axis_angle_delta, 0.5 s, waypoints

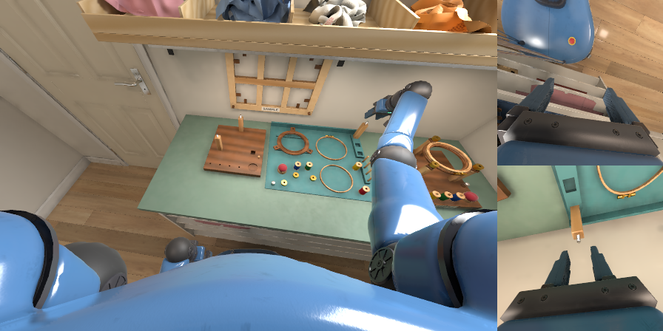R 735 -596 990, 50 -7 -86, 14 99 0, 40. L 161 212 737, 0 0 -100, 0 100 0, 94. Base. Camera 100 0 1525, 55 0 -84, 0 -100 0

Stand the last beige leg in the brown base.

right position: 0.2 -0.1 -6.3; rotation: 0.16 0.21 -0.96 0.5
left position: 0.0 0.0 0.0
base: 0.0 0.0 0.0
